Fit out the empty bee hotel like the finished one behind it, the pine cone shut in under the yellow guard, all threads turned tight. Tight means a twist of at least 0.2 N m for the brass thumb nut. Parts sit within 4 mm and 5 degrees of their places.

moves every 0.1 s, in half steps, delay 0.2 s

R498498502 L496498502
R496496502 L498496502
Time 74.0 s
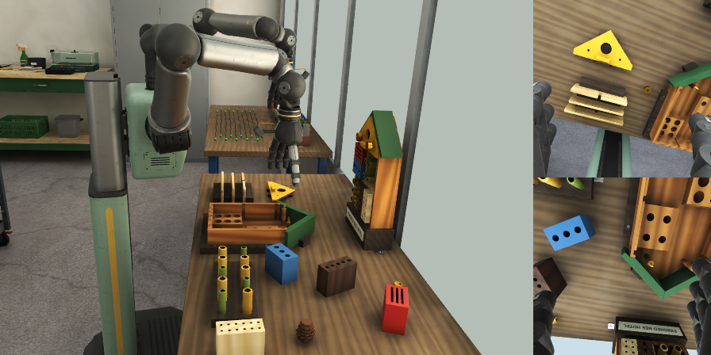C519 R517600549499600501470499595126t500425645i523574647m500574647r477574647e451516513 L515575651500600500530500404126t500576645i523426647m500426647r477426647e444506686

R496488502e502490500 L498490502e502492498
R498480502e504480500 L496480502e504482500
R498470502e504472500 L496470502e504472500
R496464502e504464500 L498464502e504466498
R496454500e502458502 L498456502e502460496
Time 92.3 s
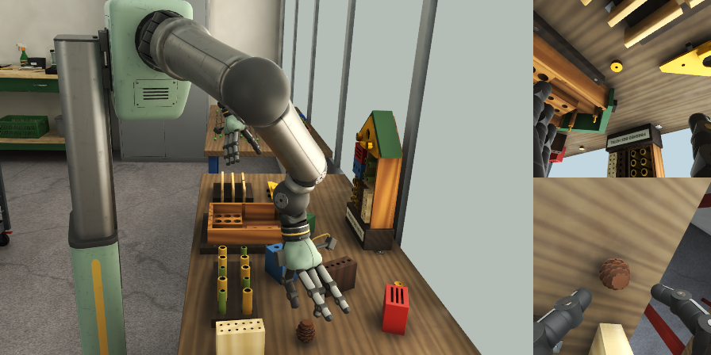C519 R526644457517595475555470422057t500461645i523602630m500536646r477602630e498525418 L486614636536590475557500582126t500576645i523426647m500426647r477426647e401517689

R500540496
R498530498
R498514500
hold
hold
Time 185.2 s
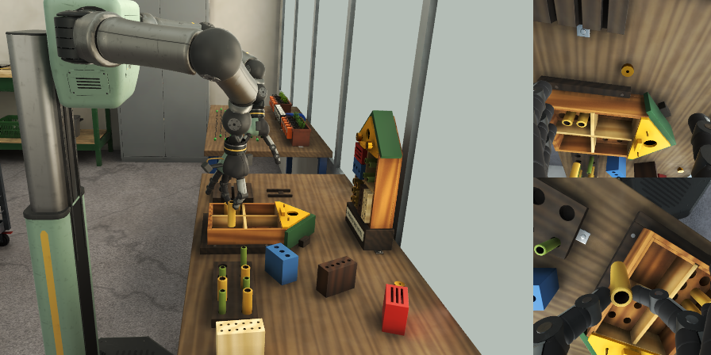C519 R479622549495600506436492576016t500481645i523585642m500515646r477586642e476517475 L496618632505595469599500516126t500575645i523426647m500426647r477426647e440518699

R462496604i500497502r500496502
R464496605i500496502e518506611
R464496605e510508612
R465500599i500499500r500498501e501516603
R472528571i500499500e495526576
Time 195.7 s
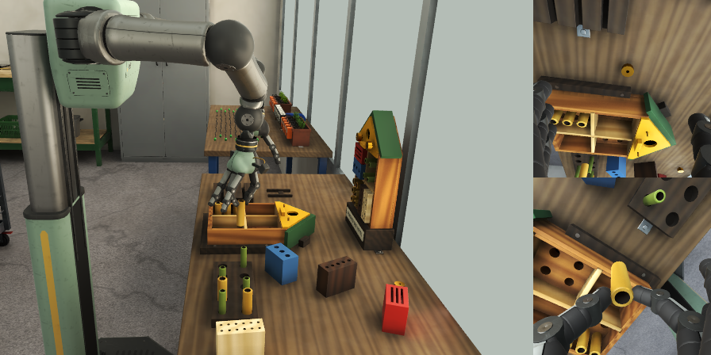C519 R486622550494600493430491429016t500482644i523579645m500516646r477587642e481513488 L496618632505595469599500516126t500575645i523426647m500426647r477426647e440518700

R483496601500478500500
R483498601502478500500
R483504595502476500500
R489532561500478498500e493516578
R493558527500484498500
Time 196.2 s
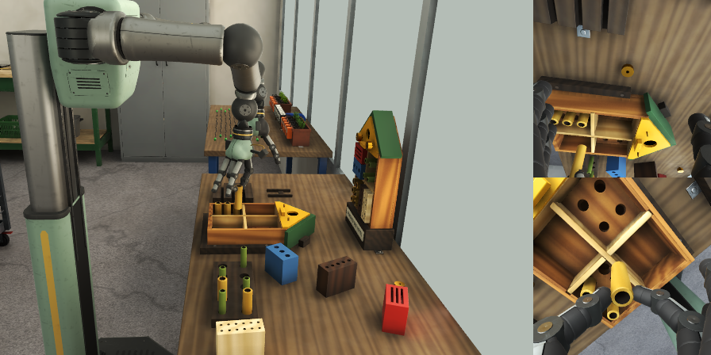C519 R482621578495600492447491415016t500482644i523579645m500516646r477587642e485515516 L496618632505595469599500516126t500575645i523426647m500426647r477426647e440518700

R498558504502492500500
R498542496
R499522494
hold
hold
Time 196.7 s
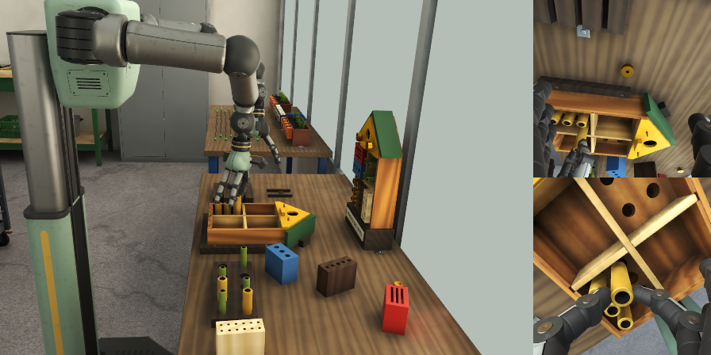C519 R481633585496600492456491411016t500482644i523579645m500516646r477587642e484522527 L496618632505595469599500516126t500575645i523426647m500426647r477426647e440519699

hold
hold
hold
R498498496
R497498494
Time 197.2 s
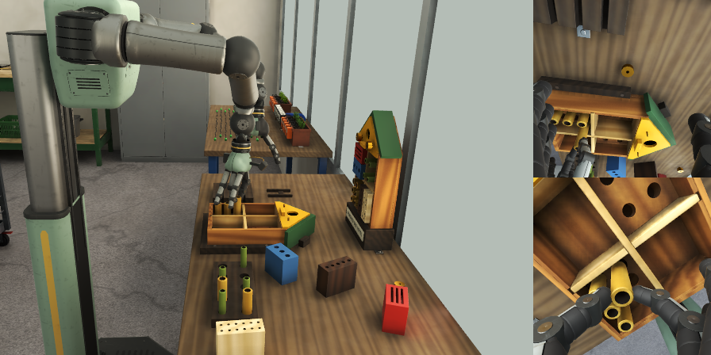C519 R481634585496600492456491411016t500482644i523579645m500516646r477587642e484523527 L496618632505595469599500516126t500575645i523426647m500426647r477426647e440519700

hold
hold
hold
R498502498
R498506498502500498500
R498508496
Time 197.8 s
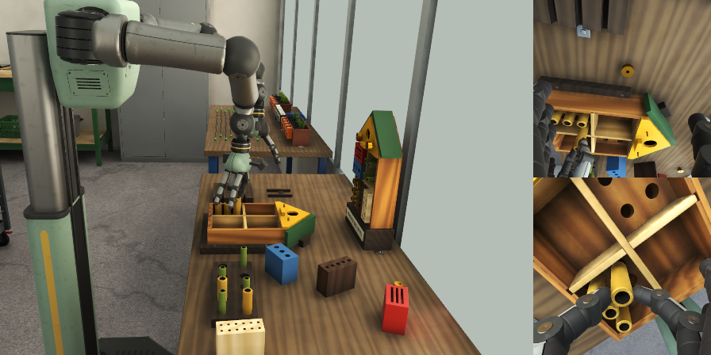C519 R481634584496600492456491411016t500482644i523579645m500516646r477587642e484522527 L496618632505595469599500516126t500575645i523426647m500426647r477426647e440519700

R496508496
R498508498
R498508498
R498508498
R498510498
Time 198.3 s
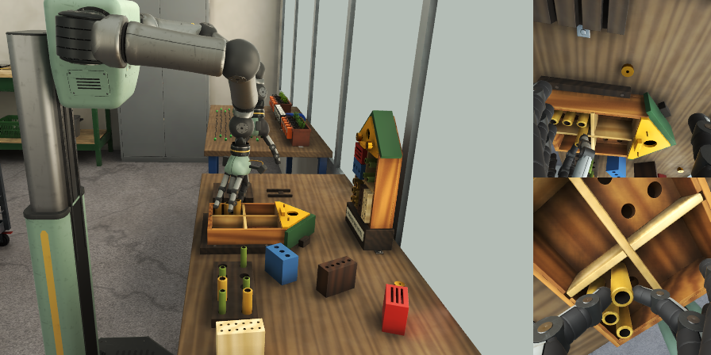C519 R481636584497600493456492411016t500482644i523579645m500516646r477587642e484524526 L496618632505595469599500516126t500575645i523426647m500426647r477426647e440519700

R498510498
R498508498
R498508498
R498510498
R496510498
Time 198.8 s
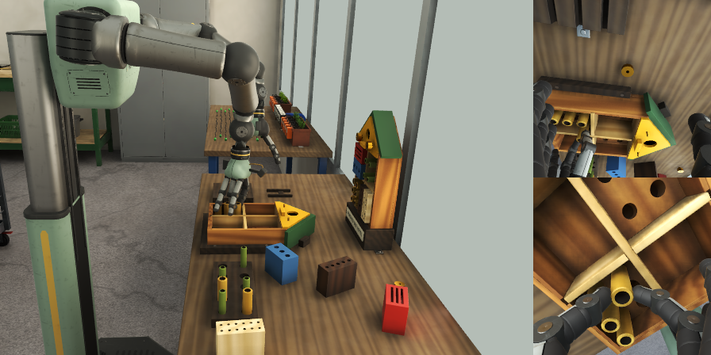C519 R481639584497600493456492411016t500482644i523579645m500516646r477587642e483526527 L496618632505595469599500516126t500575645i523426647m500426647r477426647e440519700

R498508498
R498508498
R498508498
R498506498
R498502498
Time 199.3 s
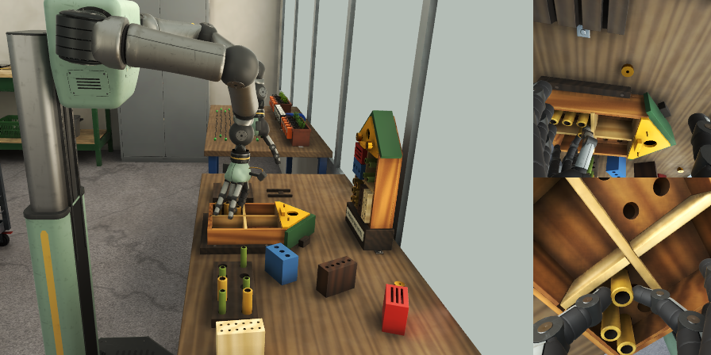C519 R481642584497600493456492411016t500482644i523579645m500516646r477587642e483528527 L496618632505595469599500516126t500575645i523426647m500426647r477426647e440519700

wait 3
Rt500508497i500499500m500489496
R498500498500498500500t500503499i500499500m500496499r500501500
Rt500499500i500501500m500501500
Ri500501500
Rt500499500
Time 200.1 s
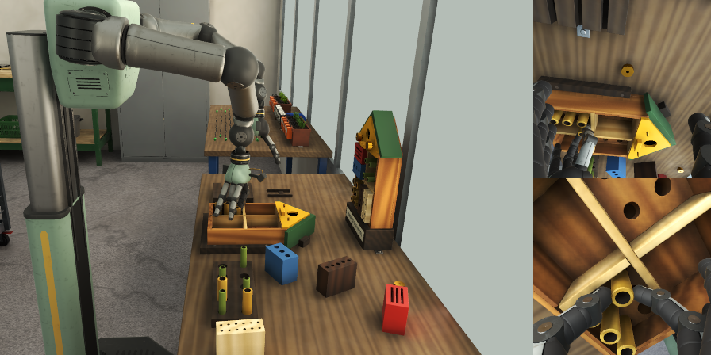C519 R481643584497600493457492410017t500482644i523578645m500517646r477587642e483528528 L496618632505595469599500516126t500575645i523426647m500426647r477426647e440519700

Rt500499500m500500499
Rt500497500m500502500
R498494498t500496500m500503500
R498476498500504500500
R499458492500510500500i500510494m500502500r500507496
R498450468500526498500i500516490r500511492
R499454439500542500500t500499500i500517489m500501500r500511492
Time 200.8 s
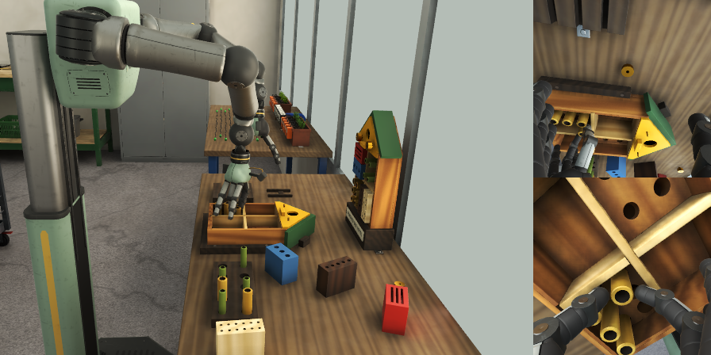C519 R481641584497600493456492411025t500478645i523579645m500521646r477587641e483527527 L496618632505595469599500516126t500575645i523426647m500426647r477426647e440519700

R500472411500550500500i500513491r500509493
R500490395500550500500i500509493r500506495
R499500387500548502500
R499500387500546502500i500503497r500502498e484494392
R498498389500546500500
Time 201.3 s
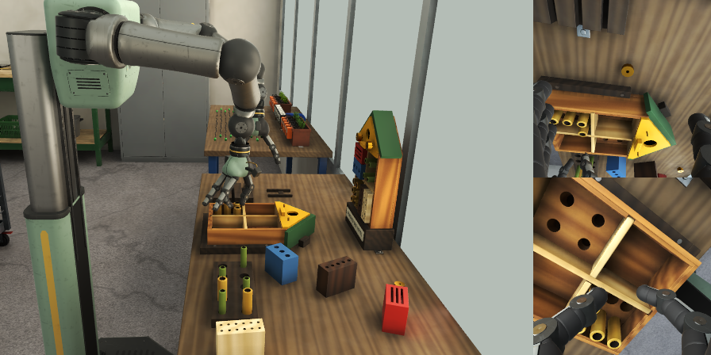C519 R481632567495600494427493432028t500476645i523599632m500522646r477600631e484523506 L496618632505595469599500516126t500575645i523426647m500426647r477426647e440519699

R498498393500548500500r500501499
R498498389500550500500i500501499r500503498
R498498389500546502500
R498498389500546502500r500501498
R498500389498548500500e442488411
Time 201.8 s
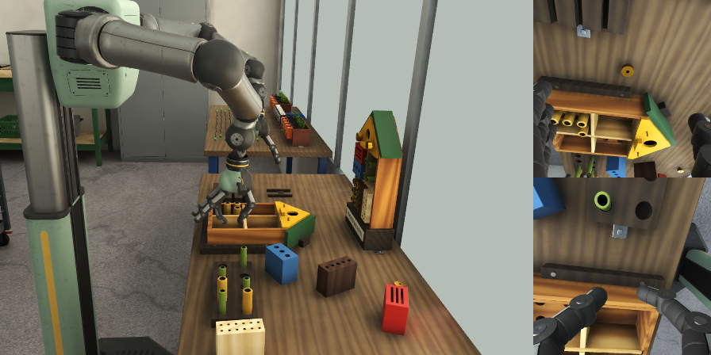C519 R481632537493600497404493471028t500476645i523602629m500522646r477601631e476522475 L496618632505595469599500516126t500575645i523426647m500426647r477426647e440518700

R498500389498548500500
R498498391500548500500r500500501
R498498391500548500500r500501500
R498498391500548500500
R500502393500548500500
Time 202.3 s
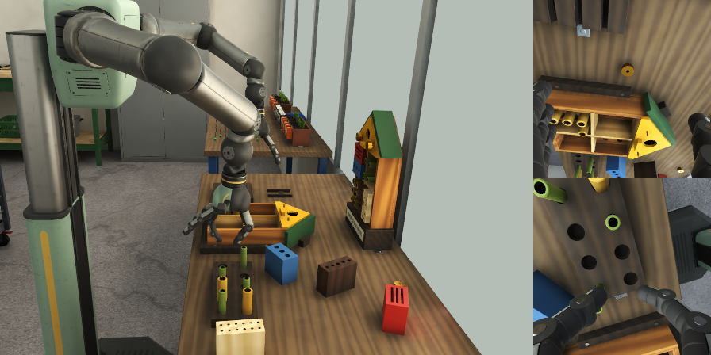C519 R480632507492600500402492516028t500476645i523602629m500522646r477603629e457520451 L496618632505595469599500516126t500575645i523426647m500426647r477426647e440518700

R499510401500548500500
R497530437500540500500
R499548476500528500500
R500546498498514500500e523514515
R500534502
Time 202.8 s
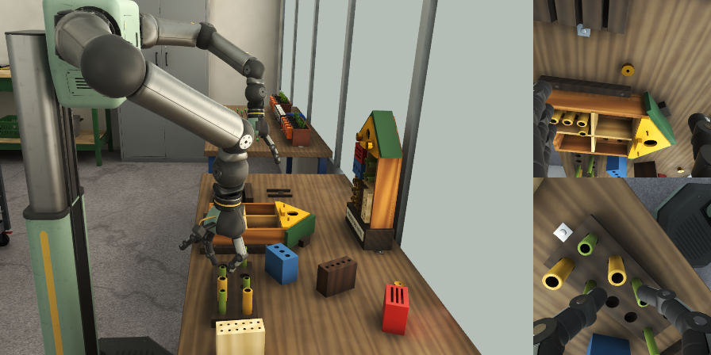C519 R480635481493600505418491556028t500476645i523602629m500522646r477601630e439520438 L495617632505595469599500516126t500575645i523426647m500426647r477426647e440518699

R500516502
R494504501500500500500
hold
hold
hold
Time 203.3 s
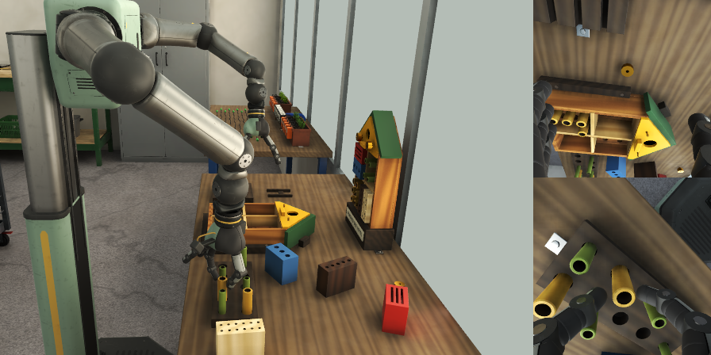C519 R480643481493600504421492561028t500476645i523602629m500522646r477601630e442523439 L496618632505595469599500516126t500575645i523426647m500426647r477426647e440519700

hold
R500498502
R500498504
hold
hold
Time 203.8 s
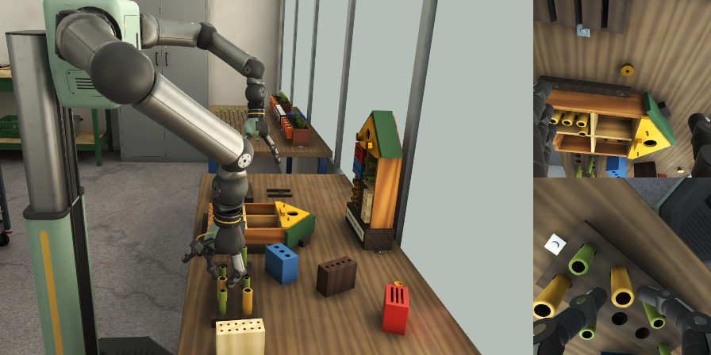C519 R480643481493600504421491561028t500476645i523602629m500522646r477601630e442523439 L496618632505595469599500516126t500575645i523426647m500426647r477426647e440519699

hold
Rt500502500m500498500
Rt500506500m500495500
Rt500509500m500492500
R498498502t500503500m500499500
Rt500503499i500498502m500494498r500500499
R498496502t500506497i500495504m500488495r500497502
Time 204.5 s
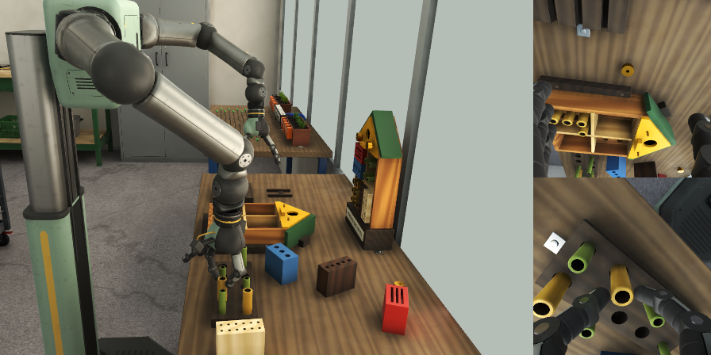C519 R480643481493600504421491561020t500480645i523602629m500518646r477601630e442523440 L496617632505595469599500516126t500575645i523426647m500426647r477426647e440519699

R498480502t500509496i500494505m500484494r500494505
R498458500i500494505m500486495r500494505
R498432502t500509497i500494505m500486495r500495503
R497416510t500509497i500493505r500496502
R494424538i500493504r500497502
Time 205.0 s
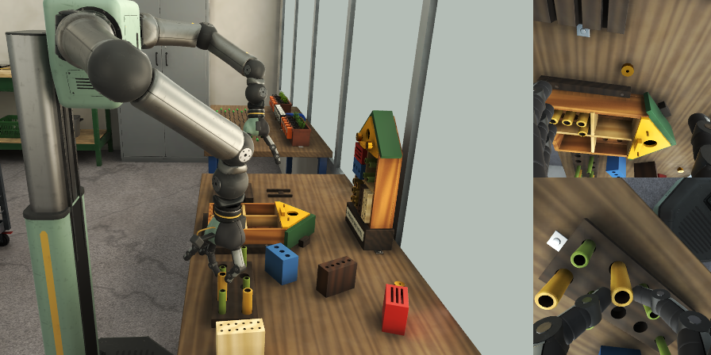C519 R480639481493600504421492561017t500482644i523597634m500516646r477594637e441521438 L496618632505595469599500516126t500575645i523426647m500426647r477426647e440519699

R492444568i500493504r500493504
R494470592i500493504e558490535
R492488604i500493504r500495503
R490496606i500493504r500496502
R490496606i500493503r500496502
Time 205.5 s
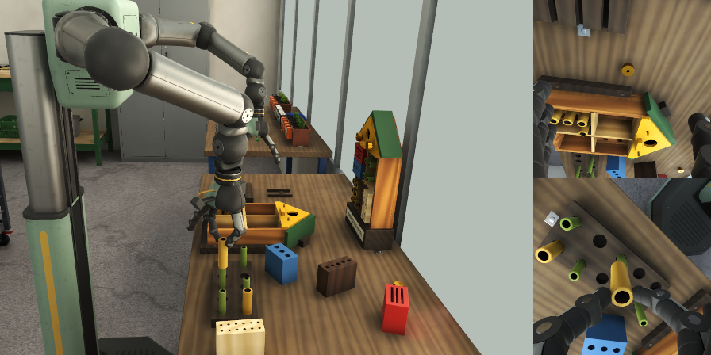C519 R479623494493600504421492561017t500482644i523587640m500516646r477585642e443517440 L495617632505595469599500516126t500575645i523426647m500426647r477426647e440519699

R488496605
R488496605e570504572
R488496603e567504580
R490496606r500498501e565504588
R490496606
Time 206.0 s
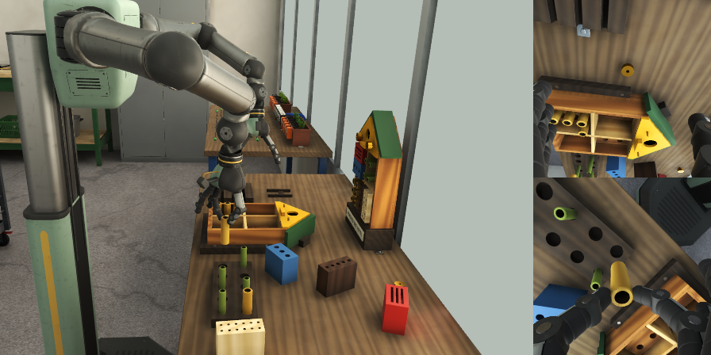C519 R478622522493600504421492561017t500482644i523578645m500516646r477581644e462518456 L496617632505595469599500516126t500575645i523426647m500426647r477426647e440518699

R490496606
R488498603
R490496604
R490496604
R491496602e525504603
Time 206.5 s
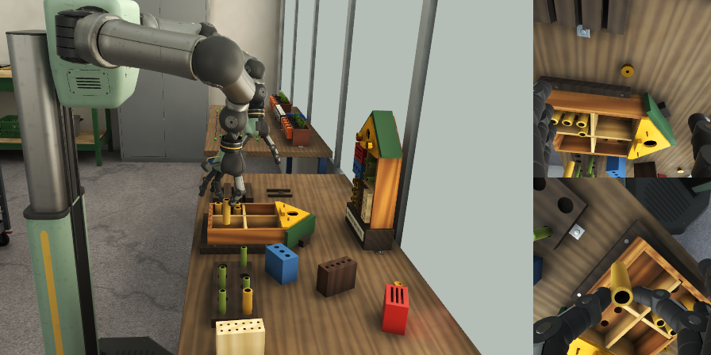C519 R476622551493600504421492561017t500482644i523578645m500516646r477579645e478521480 L496618632505595469599500516126t500575645i523426647m500426647r477426647e440518699

R488498603
R489504595
R493532564
R497558528
R498560502
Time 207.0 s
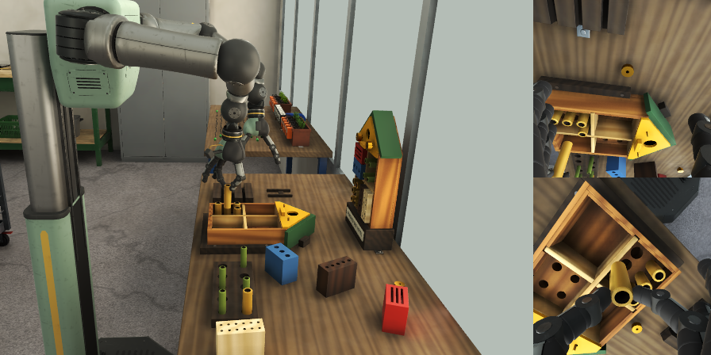C519 R474622579493600504421492561017t500482644i523578645m500516646r477579645e484523507 L496618632505595469599500516126t500575645i523426647m500426647r477426647e440518699

R498542496
R498520496
R498506498
hold
hold
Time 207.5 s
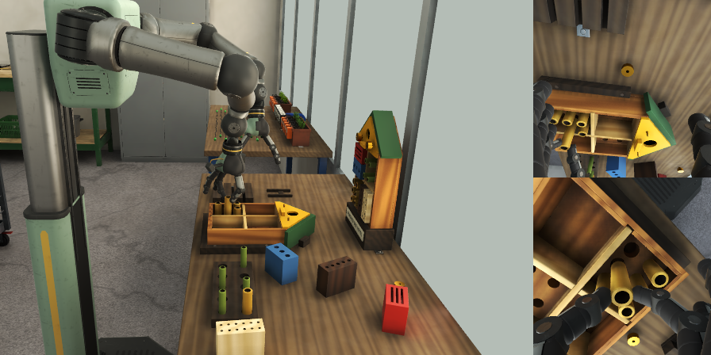C519 R474634583493600504421492561017t500482644i523578645m500516646r477579645e483531513 L496618632505595469599500516126t500575645i523426647m500426647r477426647e440518699

hold
hold
R499498494
R497498494
hold
